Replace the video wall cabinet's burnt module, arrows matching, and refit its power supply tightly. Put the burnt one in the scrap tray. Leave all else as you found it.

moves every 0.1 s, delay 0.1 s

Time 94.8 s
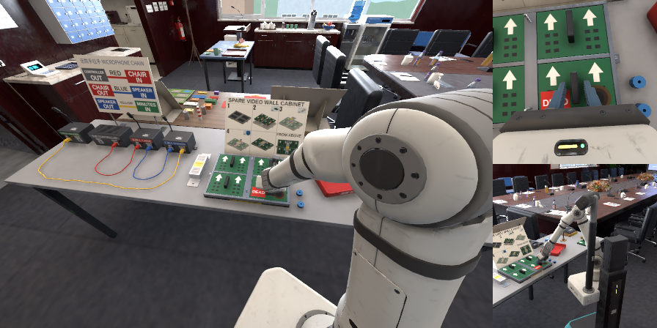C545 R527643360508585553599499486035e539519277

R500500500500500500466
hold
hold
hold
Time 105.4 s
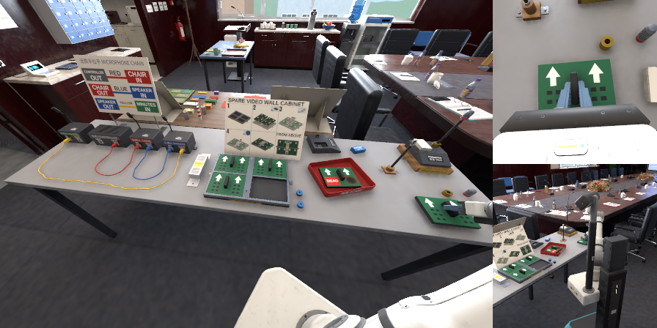C545 R701641335507583555599500488014e623548270

R476463506499500500500
R459478510497500500500
R450490513497500500500
R448496514497500501500
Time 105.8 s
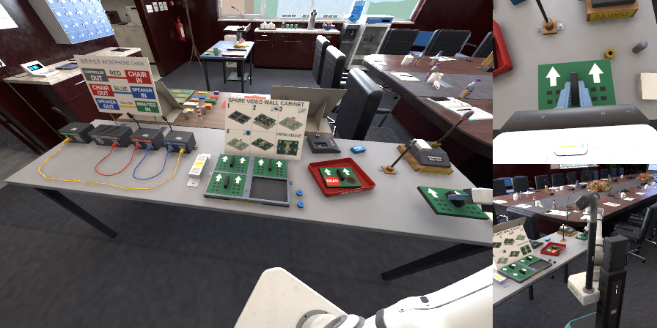C545 R691627338507584553599500488014e612537269

R448499513497500501500
R447500513496500500500
R447499513496500500500
R447499513497499501500
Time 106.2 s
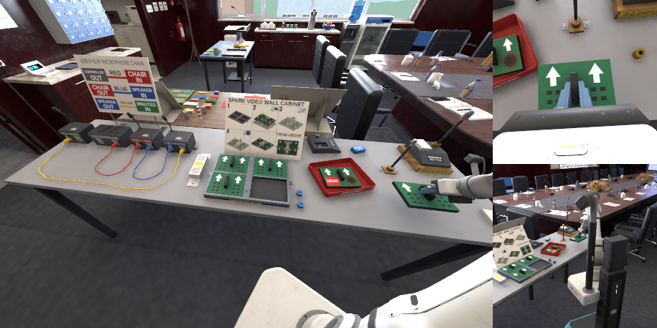C545 R665626344507587548599499487014e595526270

R447499513497499501500
R447499513497500501500
R447499514497500501500
R447500513497500501500
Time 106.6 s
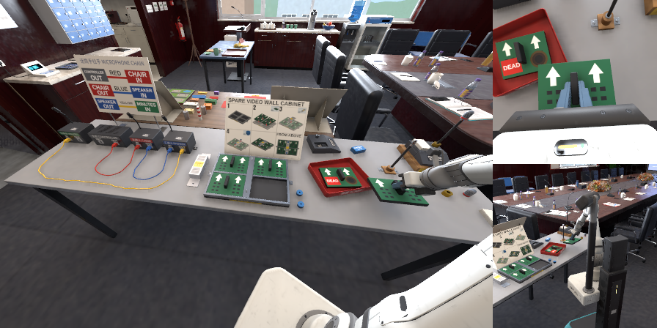C545 R642626350506590544599499487014e583521270

R447500512
R446499511499500500500
R446498510499499500500
R446499510
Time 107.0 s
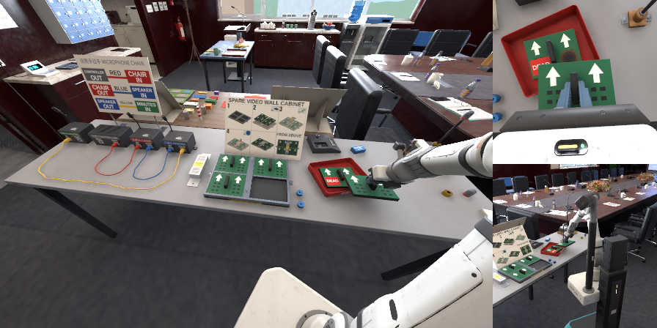C545 R622626354506591541599499487014e574518269

R446499509500500501500
R446499508
R445498506501500500500
R445499505502499500500
